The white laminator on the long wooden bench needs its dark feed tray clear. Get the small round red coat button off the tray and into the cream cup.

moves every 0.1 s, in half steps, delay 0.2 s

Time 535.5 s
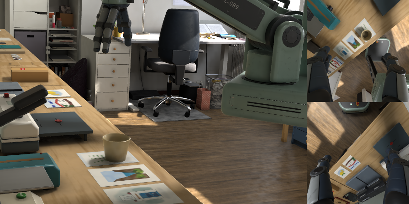C513 R466541683500600500463500407126t500425646i512574647m488574647e490488682 L479537565500600500537500593126t500575645i512426647m488426647e501486572

R501498502 L501498502
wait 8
Lt500499500i500501500m500501500
L495498510t500488500i500512500m500512500
L487498521i500512500m500512500
L471500542t500490500i500511500m500511500
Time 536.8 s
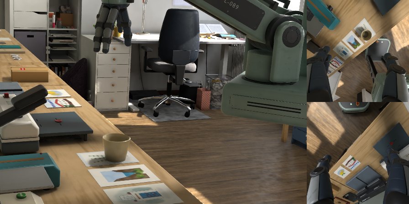C513 R466541683500600500463500407126t500425646i512574647m488574647e490488682 L479537565500600500537500593126t500574646i512427647m488427647e501486572

L456500561t500493500i500511500m500511500
L438504585t500494500i500511500m500511500
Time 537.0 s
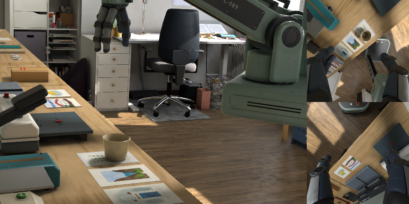C513 R466541683500600500463500407126t500425646i512574647m488574647e490488682 L478537567500600500537500593109t500564646i512437647m488437647e500486573

L429506603t500494500i500511500m500511500
L421512613t500494499i500511499m500511499
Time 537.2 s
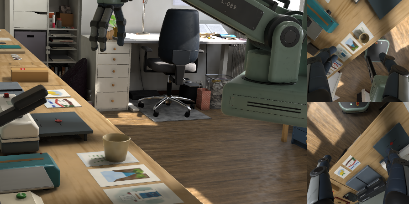C513 R466541683500600500463500407126t500425646i512574647m488574647e490488682 L474537572500600500537500593099t500560646i512443647m488443647e497486576

L420518616t500493500i500511495m500511495
L419526614t500492500i500512490m500512490
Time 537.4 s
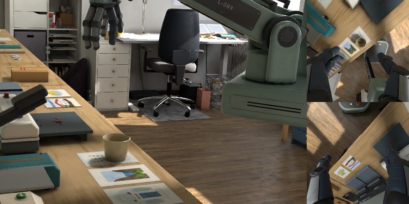C513 R466541683500600500463500407126t500425646i512574647m488574647e490488682 L470537578500600500537500593091t500557646i512449647m488449647e492486582

L421534613t500491499i500506493m500506493
L423544611t500491496i500504494m500504494
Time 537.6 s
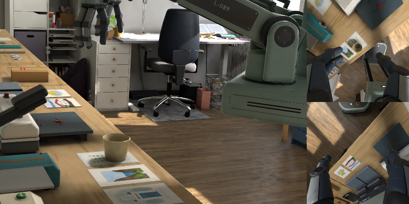C513 R466541683500600500463500407126t500425646i512574647m488574647e490488682 L461539589500600500537500593077t500552646i512458644m488458644e486487590

L426552608t500491492
L429564603t500493493i500499500m500499500
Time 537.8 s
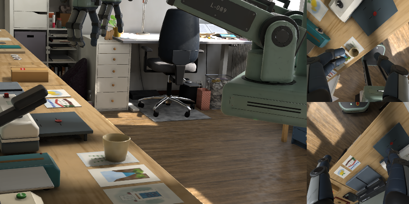C513 R466541683500600500463500407126t500425646i512574647m488574647e490488682 L456541596500600499537500593068t500548646i512463639m488463639e480489597

L433576595t500495500i500504498m500504498
L439590587t500501501i500500499m500500499
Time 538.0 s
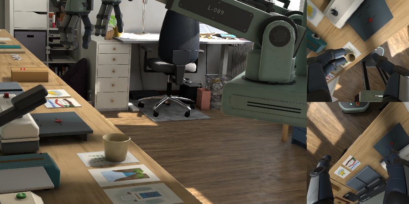C513 R466541683500600500463500407126t500425646i512574647m488574647e490488682 L450546605500600500537500593060t500542642i512464637m488464637e474492604

L444600579t500499496
L454610568t500496497i500502500m500502500
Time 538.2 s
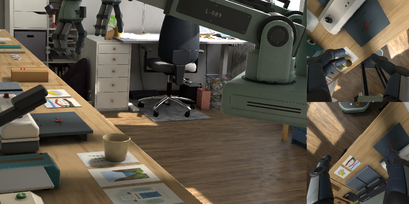C513 R466541683500600500463500407126t500425646i512574647m488574647e490488682 L444551613500600500537500593056t500538639i512464637m488464637e468497611

L462614555t500499497i500499500m500499500
L471614542t500500498
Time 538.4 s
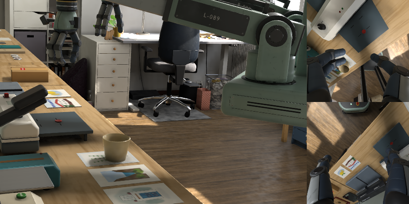C513 R466541683500600500463500407126t500425646i512574647m488574647e490488682 L438562621500600500537500593055t500537638i512465636m488465636e464503617

L480608531t500501498
L486598523
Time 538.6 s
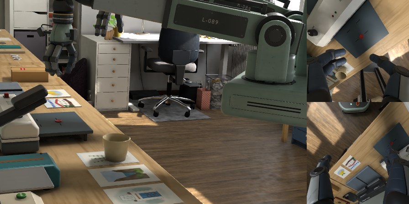C513 R466541683500600500463500407126t500425646i512574647m488574647e490488682 L435571626500600500537500593053t500536636i512466636m488466636e460511621

L492588515
L495578510
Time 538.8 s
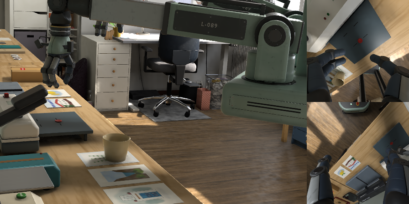C513 R466541683500600500463500407126t500425646i512574647m488574647e490488682 L433580628500600500537500593054t500536635i512465636m488465636e458519623

L497568505
L499554504
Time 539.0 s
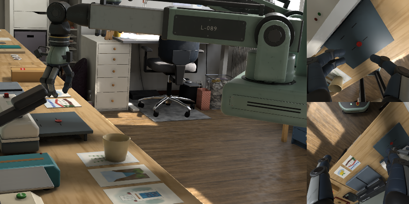C513 R466541683500600500463500407126t500425646i512574647m488574647e490488682 L433586629500600500537500593055t500536635i512464636m488464636e457525624

L499542502
L501530502
